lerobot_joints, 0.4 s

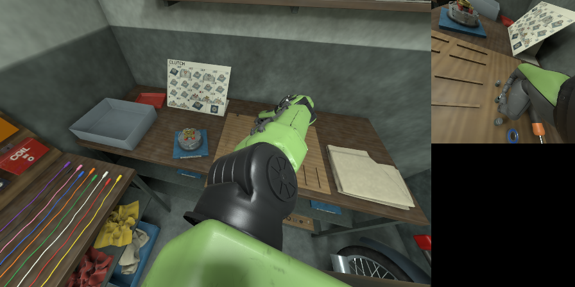R joints -53 70 24 65 83, 78 -725 42, 0 12 -99, 98 -20 -2, 2, tips 16 34 106, 18 56 108, 7 45 62, -10 43 56. Torso joints 764. Base. Head -66 52. Camera 80 -69 663, 25 -56 -79, -91 -41 0
{"j1.pos": -53.2, "j2.pos": 69.8, "j3.pos": 24.0, "j4.pos": 64.6, "j5.pos": 83.1, "grip.pos": 2, "thumb_x.pos": 16.3, "thumb_y.pos": 34.0, "thumb_z.pos": 106.4, "index_x.pos": 18.5, "index_y.pos": 56.4, "index_z.pos": 108.1, "middle_x.pos": 6.6, "middle_y.pos": 45.2, "middle_z.pos": 62.5, "ring_x.pos": -10.0, "ring_y.pos": 42.8, "ring_z.pos": 56.0, "t1.pos": 764.4, "forward.pos": 0.0, "left.pos": 0.0, "turn_left.pos": 0.0, "pan.pos": -66.0, "tilt.pos": 52.1}

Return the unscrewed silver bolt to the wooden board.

{"j1.pos": -53.3, "j2.pos": 69.8, "j3.pos": 23.7, "j4.pos": 65.1, "j5.pos": 83.1, "grip.pos": 0, "thumb_x.pos": 16.5, "thumb_y.pos": 38.8, "thumb_z.pos": 103.5, "index_x.pos": 19.1, "index_y.pos": 50.6, "index_z.pos": 104.7, "middle_x.pos": 6.6, "middle_y.pos": 45.2, "middle_z.pos": 62.4, "ring_x.pos": -10.0, "ring_y.pos": 42.8, "ring_z.pos": 55.9, "t1.pos": 756.4, "forward.pos": 0.0, "left.pos": 0.0, "turn_left.pos": 0.0, "pan.pos": -66.0, "tilt.pos": 52.1}
